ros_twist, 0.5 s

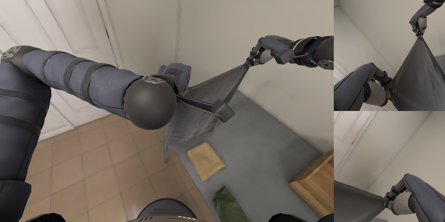R 571 -304 461, 46 11 -88, 86 20 47, 0, tips 13 41 125, 20 50 125, 4 50 126, -13 47 122, -28 49 109. L 422 -44 452, 44 -13 -89, -85 25 -45, 0, tips 15 -44 122, 22 -56 125, 4 -55 124, -13 -51 122, -28 -53 109. Base. Head 0 50. Camera 127 -1 712, 64 0 -77, 0 -100 0

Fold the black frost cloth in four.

right_twist: {linear: {x: 0.038, y: 0.022, z: -0.051}, angular: {x: 0.00, y: 0.00, z: 0.00}}
right_gripper: {position: 0.000}
right_thumb: {thumb_x: 0.000, thumb_y: 0.000, thumb_z: 0.000}
right_index: {index_x: 0.000, index_y: 0.000, index_z: 0.000}
right_middle: {middle_x: 0.000, middle_y: 0.000, middle_z: 0.000}
right_ring: {ring_x: 0.000, ring_y: 0.000, ring_z: 0.000}
right_little: {little_x: 0.000, little_y: 0.000, little_z: 0.000}
left_twist: {linear: {x: 0.034, y: 0.017, z: -0.053}, angular: {x: 0.00, y: 0.00, z: 0.00}}
left_gripper: {position: 0.000}
left_thumb: {thumb_x: 0.000, thumb_y: 0.000, thumb_z: 0.000}
left_index: {index_x: 0.000, index_y: 0.000, index_z: 0.000}
left_middle: {middle_x: 0.000, middle_y: 0.000, middle_z: 0.000}
left_ring: {ring_x: 0.000, ring_y: 0.000, ring_z: 0.000}
left_little: {little_x: 0.000, little_y: 0.000, little_z: 0.000}
cmd_vel: {linear: {x: 0.000, y: 0.000}, angular: {z: 0.000}}
head: {pan: 0.00, tilt: 0.00}
